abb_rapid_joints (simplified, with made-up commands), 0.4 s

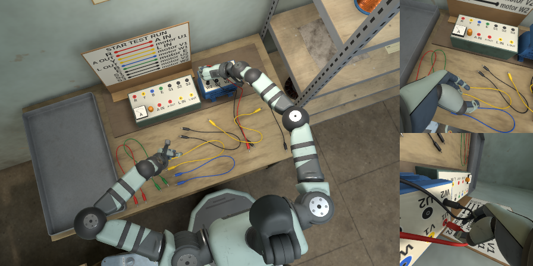R joints 88 18 74 44 18 -29 -156, 733 -71 1016, 72 12 -68, -16 99 1, 10, tips 13 23 105, 13 55 105, 6 37 62, -8 34 56. L joints 121 55 52 128 47 4 40, 425 151 1012, -7 -76 -65, -57 -51 65, 17, tips 12 -19 105, 13 -60 105, 6 -37 63, -9 -34 56. Torso joints 813. Base. Camera 180 129 2268, 23 -7 -97, -32 -95 0
T_ROB_R: MoveAbsJ [88.2,17.9,73.5,44.3,17.8,-28.7,-155.6], v10, fine, tool0;
T_ROB_R: g_MoveTo 10.1;
T_ROB_R: Set_thumb [12.5,23.3,104.7];
T_ROB_R: Set_index [13.0,55.3,105.2];
T_ROB_R: Set_middle [5.7,36.7,62.2];
T_ROB_R: Set_ring [-8.4,34.2,55.8];
T_ROB_L: MoveAbsJ [120.6,55.2,51.6,128.4,47.2,4.2,40.3], v10, fine, tool0;
T_ROB_L: g_MoveTo 17.1;
T_ROB_L: Set_thumb [12.3,-18.6,104.6];
T_ROB_L: Set_index [12.6,-60.1,105.2];
T_ROB_L: Set_middle [5.5,-36.6,62.5];
T_ROB_L: Set_ring [-8.7,-33.8,55.7];
Set_torso [813.3];
Set_base [0.0,0.0,0.0];

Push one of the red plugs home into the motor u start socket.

T_ROB_R: MoveAbsJ [88.3,17.4,73.3,43.0,17.9,-29.5,-155.4], v20, fine, tool0;
T_ROB_R: g_MoveTo 7.9;
T_ROB_R: Set_thumb [12.5,26.3,104.7];
T_ROB_R: Set_index [13.0,54.3,105.2];
T_ROB_R: Set_middle [5.6,37.0,61.5];
T_ROB_L: g_MoveTo 17.3;
T_ROB_L: Set_thumb [12.1,-18.8,104.9];
T_ROB_L: Set_index [12.9,-60.7,104.9];
T_ROB_L: Set_middle [5.5,-37.2,62.7];
T_ROB_L: Set_ring [-8.8,-33.8,55.4];
Set_base [-0.1,-0.1,0.0];
